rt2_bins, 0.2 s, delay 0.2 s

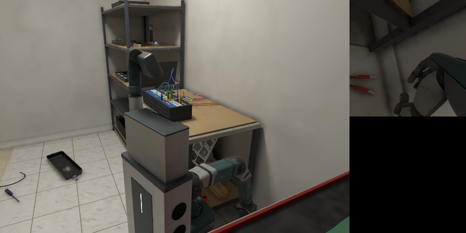R 685 9 182, 14 -26 -95, 93 37 4, 14, tips 17 27 106, 17 67 108, 6 43 74. Base. Camera -482 -572 1339, 60 72 -35, 77 -64 0

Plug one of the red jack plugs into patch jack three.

0 128 128 114 128 128 128 219 128 128 128 128 128 128 128 128 128 128 128 128
